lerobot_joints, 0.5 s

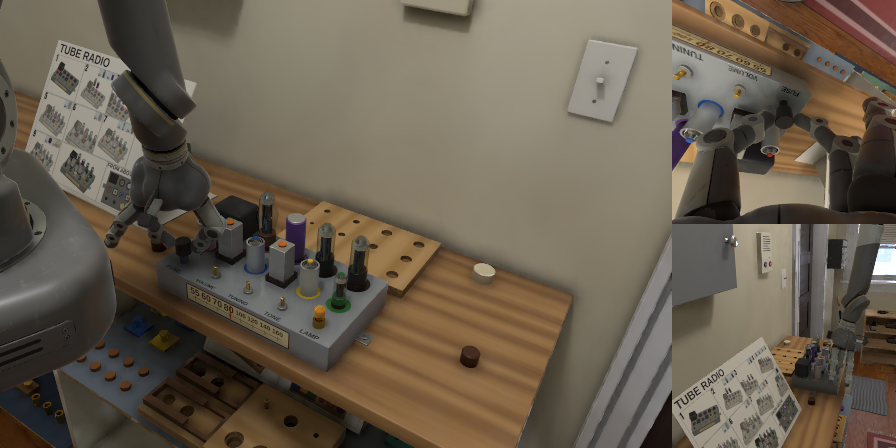R joints -46 36 -9 139 -39 -14 -45, 371 260 95, 16 20 -97, -66 75 5, 26, tips 0 -26 175, 30 108 170, 0 24 177, -30 107 170. Torso joints 885. Base. Camera 53 -463 610, 57 63 -52, 77 -63 7
{"j1.pos": -46.2, "j2.pos": 35.7, "j3.pos": -8.9, "j4.pos": 139.0, "j5.pos": -38.6, "j6.pos": -14.2, "j7.pos": -45.0, "grip.pos": 17, "thumb_x.pos": 0.0, "thumb_y.pos": -25.6, "thumb_z.pos": 175.1, "index_x.pos": 30.3, "index_y.pos": 107.7, "index_z.pos": 169.8, "middle_x.pos": 0.0, "middle_y.pos": 23.8, "middle_z.pos": 177.5, "ring_x.pos": -30.3, "ring_y.pos": 107.1, "ring_z.pos": 170.1, "t1.pos": 884.9, "forward.pos": 0.0, "left.pos": 0.0, "turn_left.pos": 0.0}

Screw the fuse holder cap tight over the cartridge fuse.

{"j1.pos": -39.3, "j2.pos": 35.3, "j3.pos": -4.9, "j4.pos": 137.9, "j5.pos": -54.1, "j6.pos": -14.0, "j7.pos": -46.5, "grip.pos": 19, "thumb_x.pos": 0.0, "thumb_y.pos": -27.0, "thumb_z.pos": 176.1, "index_x.pos": 30.3, "index_y.pos": 123.2, "index_z.pos": 158.2, "middle_x.pos": 0.0, "middle_y.pos": 25.4, "middle_z.pos": 178.5, "ring_x.pos": -30.3, "ring_y.pos": 118.1, "ring_z.pos": 162.1, "t1.pos": 884.0, "forward.pos": 0.0, "left.pos": 0.0, "turn_left.pos": 0.0}
